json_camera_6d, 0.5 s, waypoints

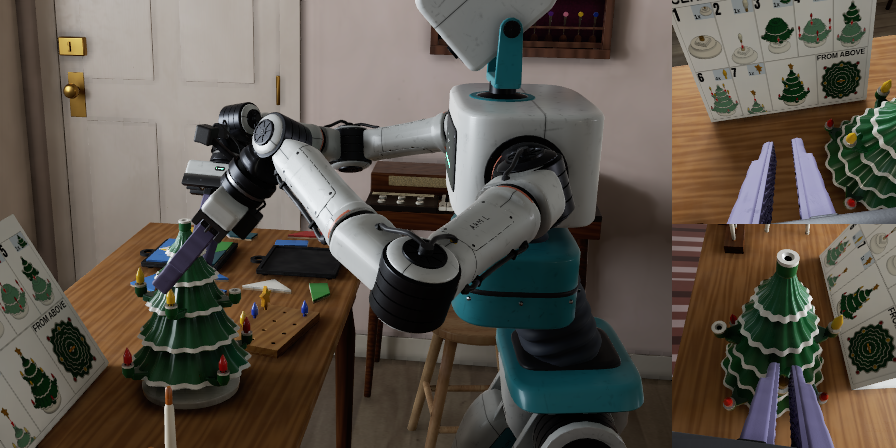R -224 54 1507, -22 91 -35, -95 -10 31, 12. L -232 75 1249, -63 71 32, 15 -29 94, 19. Base. Camera 689, 1 -96 -29
{"right": {"position": [-0.224, 0.054, 1.507], "rotation": [-0.243, -0.398, -0.884, -0.946, -0.105, 0.307], "gripper": 0.012}, "left": {"position": [-0.232, 0.075, 1.249], "rotation": [-0.760, -0.645, -0.079, 0.152, -0.295, 0.943], "gripper": 0.019}, "base": [0.000, 0.000, 0.000]}

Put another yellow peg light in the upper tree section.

{"right": {"position": [-0.224, 0.060, 1.508], "rotation": [-0.242, -0.401, -0.884, -0.946, -0.105, 0.307], "gripper": 0.027}, "left": {"position": [-0.232, 0.075, 1.249], "rotation": [-0.760, -0.645, -0.079, 0.152, -0.295, 0.943], "gripper": 0.019}, "base": [0.000, 0.000, -0.001]}
